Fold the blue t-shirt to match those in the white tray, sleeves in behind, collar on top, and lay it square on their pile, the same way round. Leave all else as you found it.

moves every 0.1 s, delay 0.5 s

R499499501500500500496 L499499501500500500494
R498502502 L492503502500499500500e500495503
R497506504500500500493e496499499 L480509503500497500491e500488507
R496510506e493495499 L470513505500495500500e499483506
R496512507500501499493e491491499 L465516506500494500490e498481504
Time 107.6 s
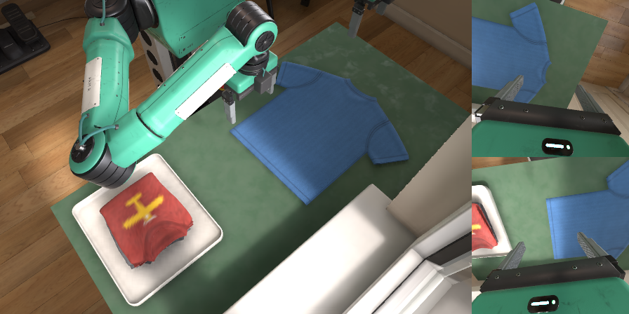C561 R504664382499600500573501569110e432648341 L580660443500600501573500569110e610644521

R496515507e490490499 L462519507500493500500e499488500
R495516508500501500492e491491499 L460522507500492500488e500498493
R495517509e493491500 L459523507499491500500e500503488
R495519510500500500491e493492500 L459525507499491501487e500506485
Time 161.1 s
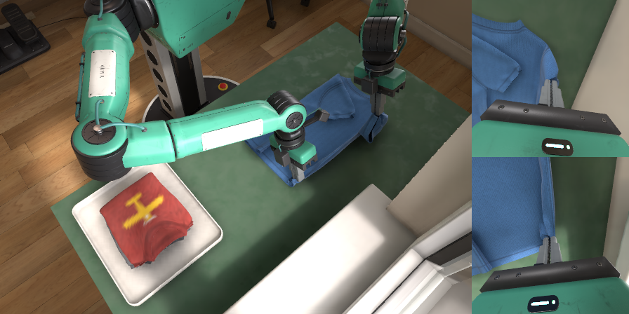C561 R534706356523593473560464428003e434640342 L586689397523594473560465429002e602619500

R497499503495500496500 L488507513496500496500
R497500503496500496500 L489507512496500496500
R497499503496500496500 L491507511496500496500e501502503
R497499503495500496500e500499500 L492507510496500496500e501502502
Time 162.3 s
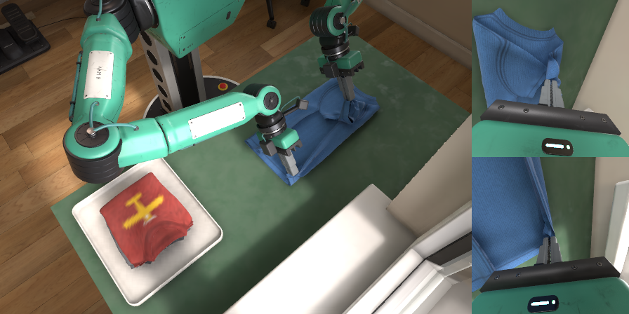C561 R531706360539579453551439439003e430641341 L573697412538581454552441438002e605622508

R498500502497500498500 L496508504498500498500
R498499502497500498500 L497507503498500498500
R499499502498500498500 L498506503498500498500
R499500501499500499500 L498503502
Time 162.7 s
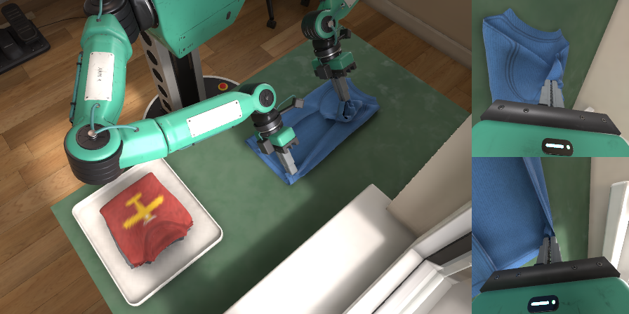C561 R530706361542575449548434442003e430642341 L571701414541577451549436441002e606625507

hold
hold
hold
hold
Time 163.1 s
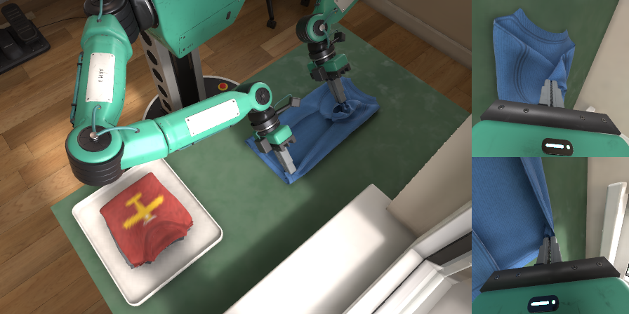C561 R530706361545572446546430445003e430643341 L570704416543574448547432444002e606629506

hold
L500500500
hold
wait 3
R499499501500500500509 L500499501500500500510
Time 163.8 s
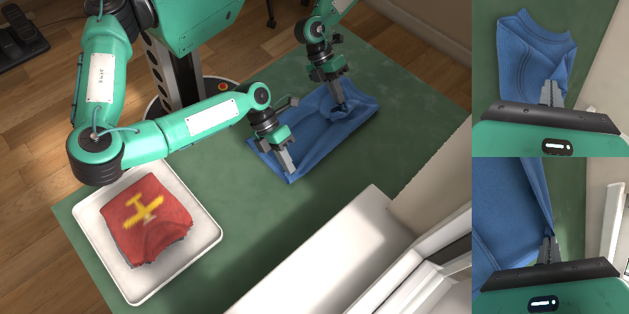C561 R530706361545571446546430445003e430644341 L570705416544573448547432444002e606629506

hold
hold
hold
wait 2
R499498502 L498499501e500497499
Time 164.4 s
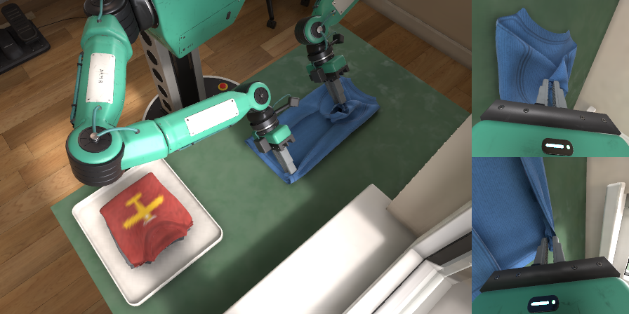C561 R530706361545571446546430445012e430644341 L570705416544573448547432444012e606629506

R497498504 L496498504501501500500e498495498
R495497505501500501503 L495497505502501501500
R494496506502501501500 L495496506
R495495506504502501500 L495495506503502501503
R495494506506505500500 L494494507506505500500
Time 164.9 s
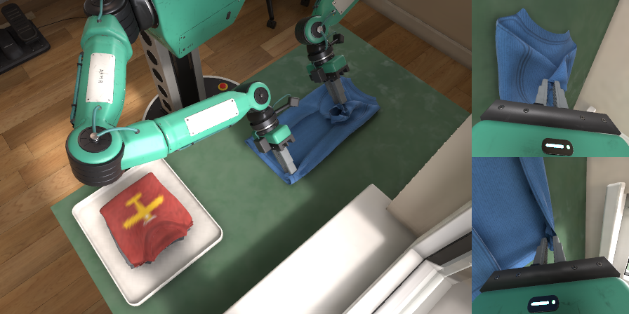C561 R530706361545571446546430445012e430643341 L570705416544573448547432444012e606629506

R494492506508507500500 L493492507508507500504
R494491506509507500500 L492491508508507500500
R495491506509507500504 L493490508508507500500
R496491505509508500500 L494490507508508500500
